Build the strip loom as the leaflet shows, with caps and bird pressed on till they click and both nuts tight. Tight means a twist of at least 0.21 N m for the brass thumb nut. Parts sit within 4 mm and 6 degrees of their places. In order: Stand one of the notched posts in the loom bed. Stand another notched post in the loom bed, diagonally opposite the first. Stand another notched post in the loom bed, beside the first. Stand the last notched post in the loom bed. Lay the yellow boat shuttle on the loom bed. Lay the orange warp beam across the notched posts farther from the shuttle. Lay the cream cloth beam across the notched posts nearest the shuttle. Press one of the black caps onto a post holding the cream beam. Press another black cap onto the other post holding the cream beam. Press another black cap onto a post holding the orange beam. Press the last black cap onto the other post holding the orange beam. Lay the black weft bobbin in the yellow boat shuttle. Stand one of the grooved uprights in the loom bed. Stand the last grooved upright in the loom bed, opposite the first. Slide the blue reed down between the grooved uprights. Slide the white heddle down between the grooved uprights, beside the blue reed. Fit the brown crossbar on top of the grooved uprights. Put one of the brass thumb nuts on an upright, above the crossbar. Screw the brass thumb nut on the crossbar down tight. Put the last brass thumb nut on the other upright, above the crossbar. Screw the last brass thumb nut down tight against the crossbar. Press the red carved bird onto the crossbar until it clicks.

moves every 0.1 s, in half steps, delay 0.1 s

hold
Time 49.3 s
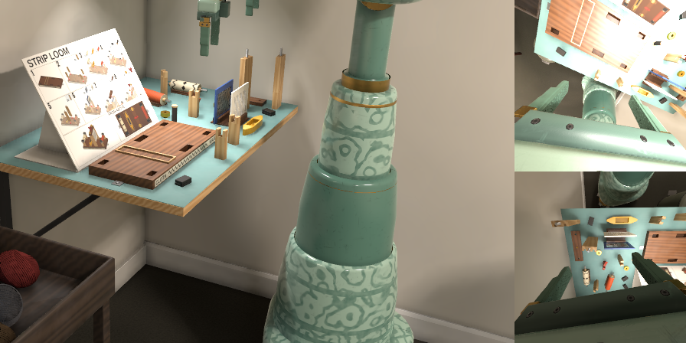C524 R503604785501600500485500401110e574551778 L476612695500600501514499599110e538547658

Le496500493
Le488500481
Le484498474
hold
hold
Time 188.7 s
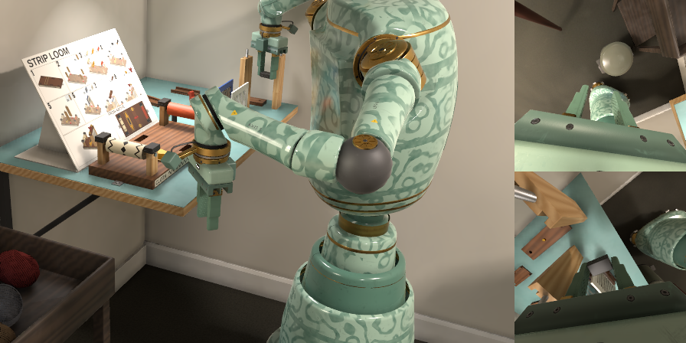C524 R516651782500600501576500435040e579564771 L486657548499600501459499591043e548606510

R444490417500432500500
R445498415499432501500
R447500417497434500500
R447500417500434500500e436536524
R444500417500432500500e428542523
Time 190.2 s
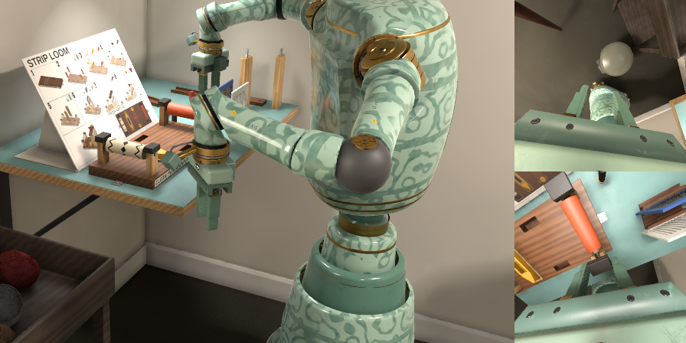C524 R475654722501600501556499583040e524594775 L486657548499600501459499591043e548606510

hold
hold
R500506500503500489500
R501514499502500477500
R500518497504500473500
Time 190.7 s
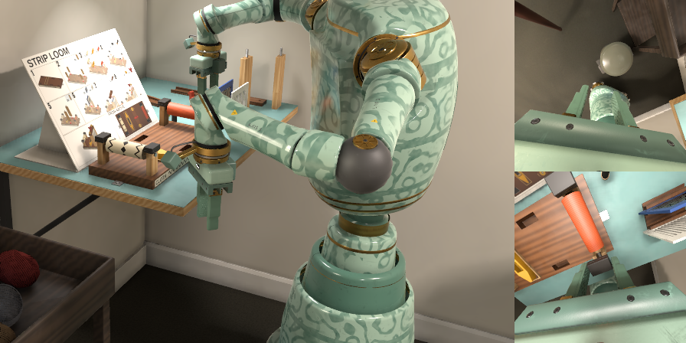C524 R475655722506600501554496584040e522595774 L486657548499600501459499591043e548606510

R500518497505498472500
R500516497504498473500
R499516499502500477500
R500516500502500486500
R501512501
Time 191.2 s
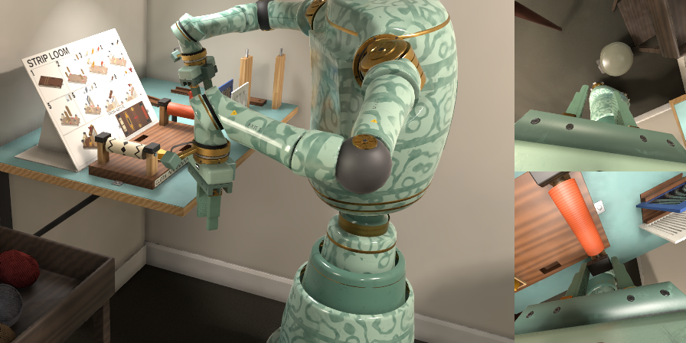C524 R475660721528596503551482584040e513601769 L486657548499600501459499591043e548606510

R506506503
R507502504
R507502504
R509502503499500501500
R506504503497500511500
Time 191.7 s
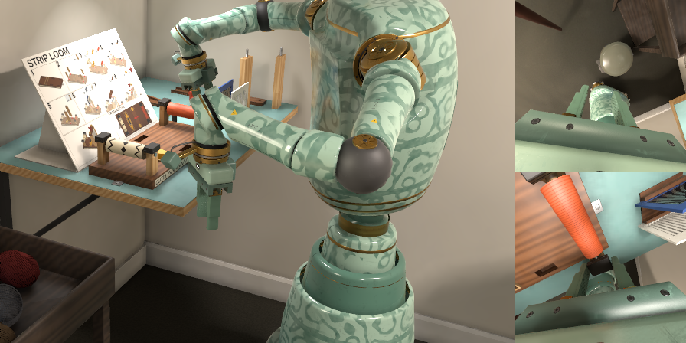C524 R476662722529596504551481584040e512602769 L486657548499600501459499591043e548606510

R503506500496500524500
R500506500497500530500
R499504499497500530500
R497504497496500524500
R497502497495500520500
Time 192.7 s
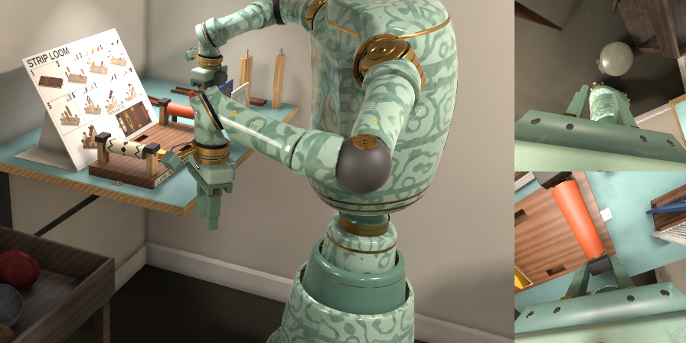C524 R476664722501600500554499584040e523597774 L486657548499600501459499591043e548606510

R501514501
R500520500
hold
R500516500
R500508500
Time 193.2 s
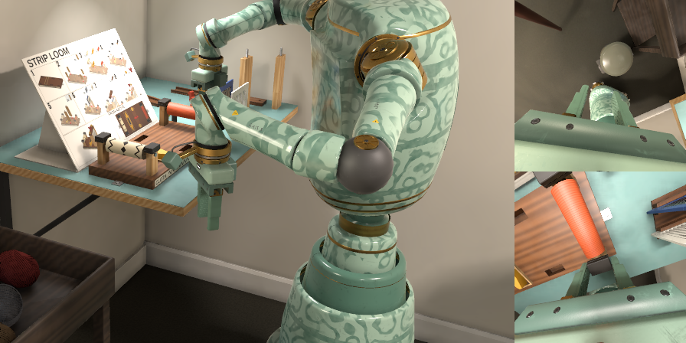C524 R476664722501600500553499585039e523598774 L486657548499600501459499591043e548606510

R500500500499502501500
R500498500
hold
hold
R500498500500502500513
hold
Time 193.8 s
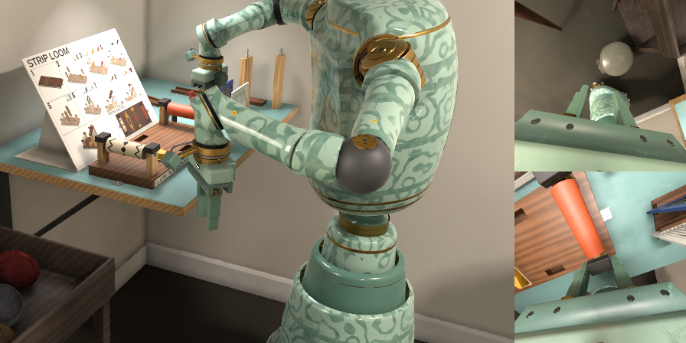C524 R476664722501600500553499585039e523597775 L486657548499600501459499591043e548606510

hold
hold
hold
hold
R496468504497504500500
R490440513491510497496
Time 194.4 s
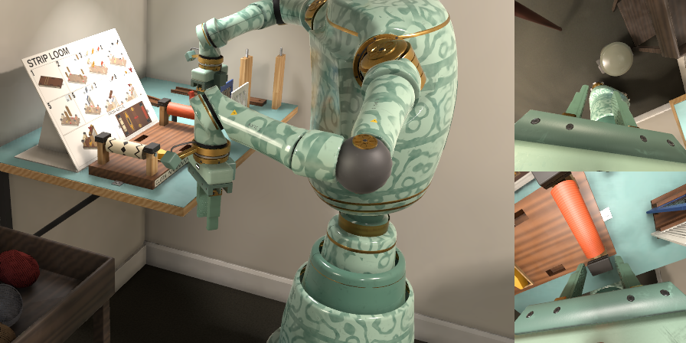C524 R476664722501600500554499584052e523597775 L486657548499600501459499591043e548606510

R475446535479526493500
R458472553467542491493
R448492566460550487500
R447502568459550483496
R445506569458550480500
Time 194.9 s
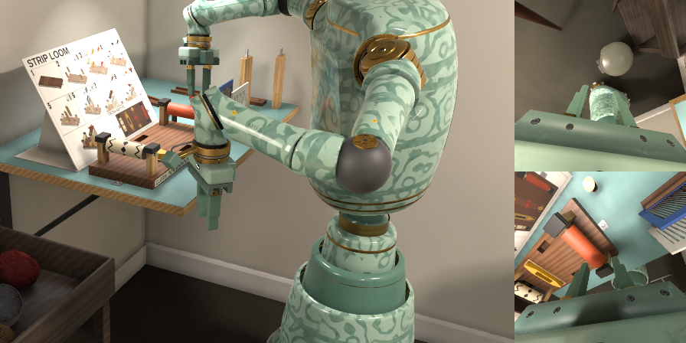C524 R466654734505596474578513561037e529591777 L486657548499600501459499591043e548606510

R445512567460550476500
R447530565462546473500
R448546564465542470500e433552466
R458548553471534472500
R467536540478526479500
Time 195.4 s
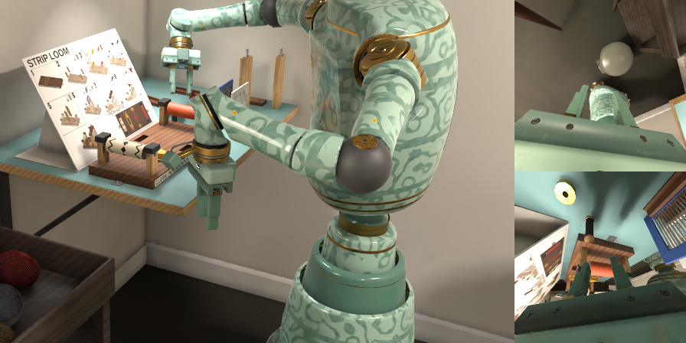C524 R452661751507579440598506519037e520599773 L486657548499600501459499591043e548606510

R485522522490514488500
hold
hold
hold
hold
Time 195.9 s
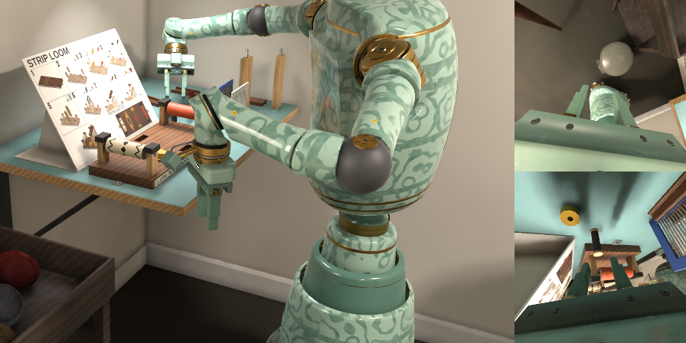C524 R450665755507574433599500510037e511605767 L486657548499600501459499591043e548606510

hold
R500524497
R498546496e488534481
R498556496e485544475
R501550499e488540478
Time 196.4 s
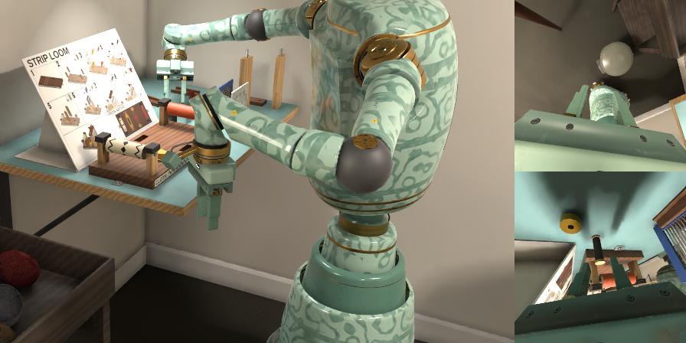C524 R449672755508574433599499511037e509608765 L486657548499600501459499591043e548606510

R501532499
R501516499
R500504500
R500502500
hold
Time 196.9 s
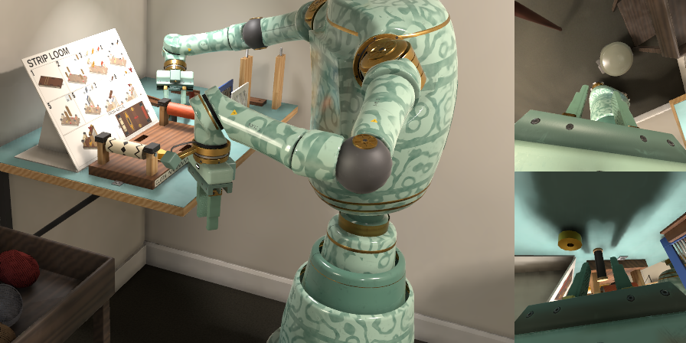C524 R449678754508574433599499510037e507614761 L486657548499600501459499591043e548606510

R500498500500500500463
hold
hold
hold
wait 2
R500468497501498501500
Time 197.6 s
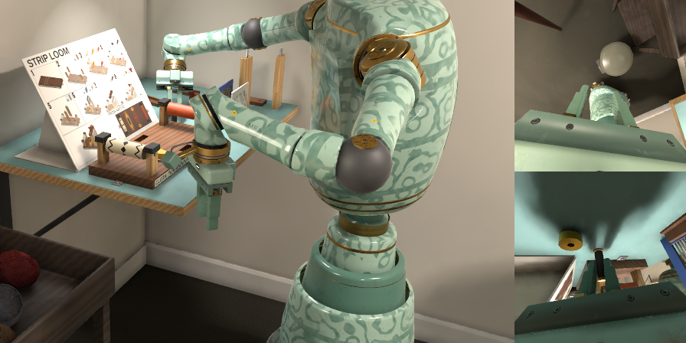C524 R449678754508574433599499510014e507614761 L486657548499600501459499591043e548606510

R500436492502498504500e533478532
R500412483507496510500
R499404472509494514500
R499400463509492517500
R497404459510490518500
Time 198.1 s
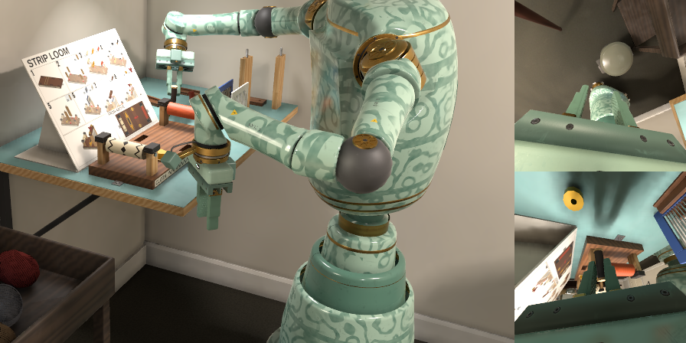C524 R449659750504579438599506514014e515607769 L486657548499600501459499591043e548606510

R493416446516486524500
R493436432522482529500
R491470417528478535500
R489500407534474537500
R488520403536472537500
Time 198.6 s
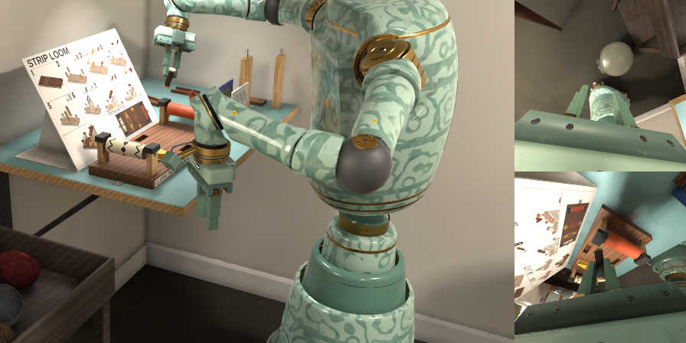C524 R446644733492589455591525533014e521598774 L486657548499600501459499591043e548606510

R488526403536472537500
R488528403536472534500
R488528406539472531500
R486528407543472530500
R486526407543472527500
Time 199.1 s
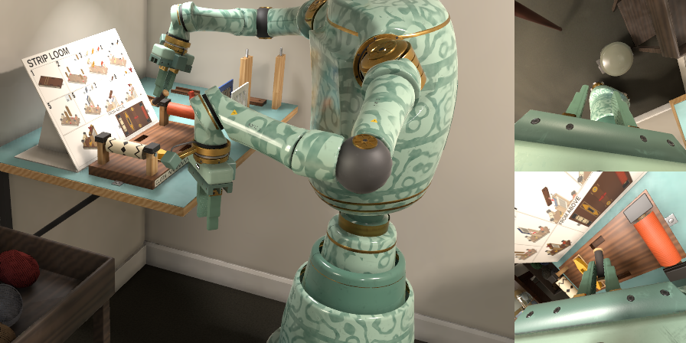C524 R443651707472595483569532565014e512607767 L486657548499600501459499591043e548606510

R488526406545472526500
R489524407545474526500
R490526405547474523500
R490528408546476519500
R492534429534480513500
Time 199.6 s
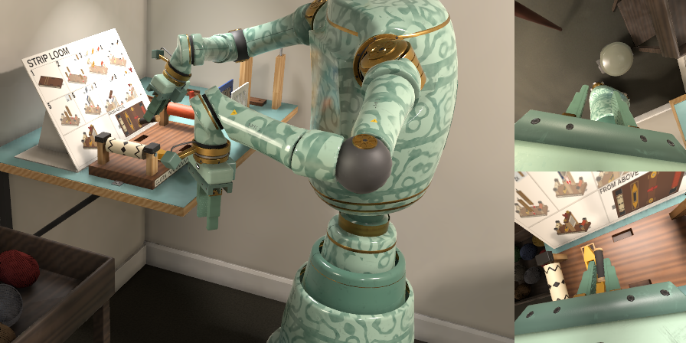C524 R440659682453587513544511589014e494620745 L486657548499600501459499591043e548606510

R496538455521488509500
R501526482510494504500
R501510496
hold
hold
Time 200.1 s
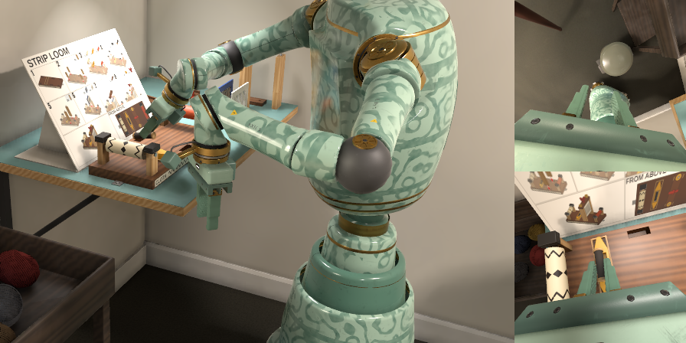C524 R439665674447582521536500593014e489625731 L486657548499600501459499591043e548606510

hold
hold
hold
R501500501
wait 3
R501500501
R504502501
R506504503
R504504501501500499500
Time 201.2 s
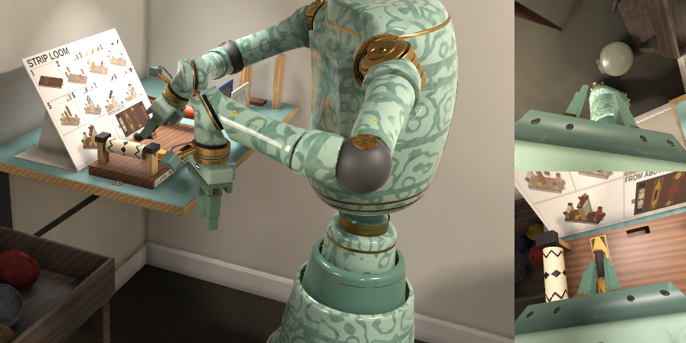C524 R439666674447582521537500593014e489626732 L486657548499600501459499591043e548606510

R504506501
R501508501
R501510501
R500510500
R500510500
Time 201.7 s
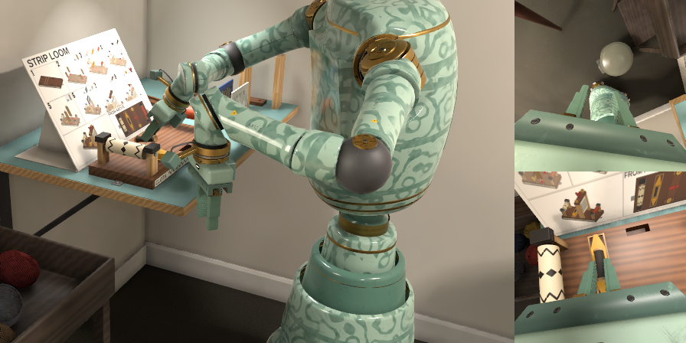C524 R440668675448583521537499593014e490626732 L486657548499600501459499591043e548606510

R500508500
R501508501
R503508500
R500510500
R500510500
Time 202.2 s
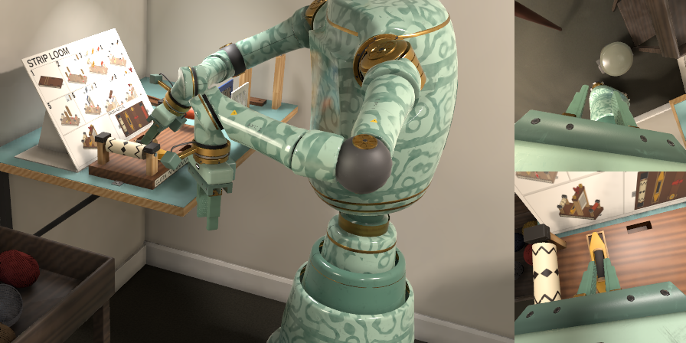C524 R440671675448583521537499593014e490627732 L486657548499600501459499591043e548606510

R500510500
R503510500
R503506500
hold
hold
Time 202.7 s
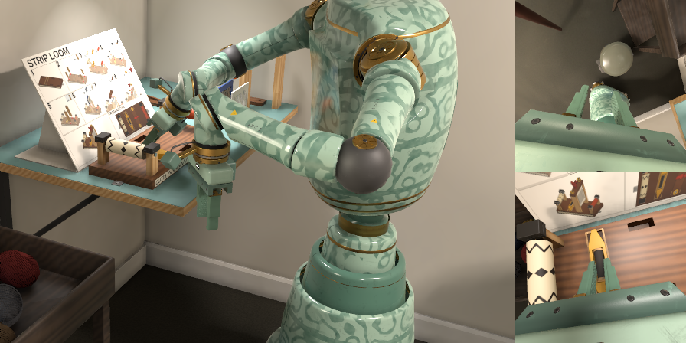C524 R440673675448583521536499593014e491628732 L486657548499600501459499591043e548606510

R500500500500500500510
R500500500500500500508
hold
hold
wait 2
R506470514497504500500
